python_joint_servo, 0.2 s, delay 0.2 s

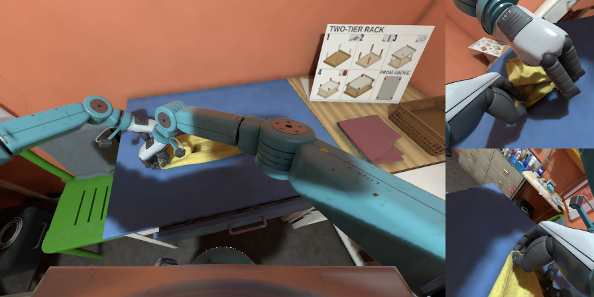R joints 78 -19 -88 46 90 -56 -42, 442 214 795, 1 -7 -100, -18 98 -7, 4, tips 16 42 119, 21 58 122, 4 64 123. L joints 78 53 -88 81 121 -47 -67, 538 235 794, 3 -11 -99, -28 95 -11, 4, tips 16 -43 119, 20 -60 122, 4 -65 123. Torso joints 246. Base. Head 0 55. Camera 165 0 1290, 57 0 -82, 0 -100 0
right.servo_j([1.370, -0.339, -1.534, 0.802, 1.576, -0.983, -0.732])
right.gripper.move(0.004)
right.move_thumb(0.016, 0.042, 0.119)
right.move_index(0.021, 0.058, 0.122)
right.move_middle(0.004, 0.064, 0.123)
left.servo_j([1.355, 0.924, -1.531, 1.405, 2.108, -0.813, -1.175])
left.gripper.move(0.004)
left.move_thumb(0.016, -0.043, 0.119)
left.move_index(0.020, -0.060, 0.122)
left.move_middle(0.004, -0.065, 0.123)
torso.move(0.246)
base.move(0.000, 0.000, 0.000)
head.move(-0.001, 0.960)

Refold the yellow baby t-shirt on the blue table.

right.servo_j([1.371, -0.309, -1.534, 0.843, 1.571, -0.983, -0.719])
right.gripper.move(0.000)
right.move_thumb(0.017, 0.048, 0.119)
right.move_index(0.020, 0.051, 0.121)
right.move_middle(0.004, 0.060, 0.123)
left.servo_j([1.367, 0.907, -1.549, 1.401, 2.110, -0.800, -1.165])
left.gripper.move(0.000)
left.move_thumb(0.018, -0.052, 0.117)
left.move_index(0.021, -0.050, 0.121)
left.move_middle(0.004, -0.058, 0.123)
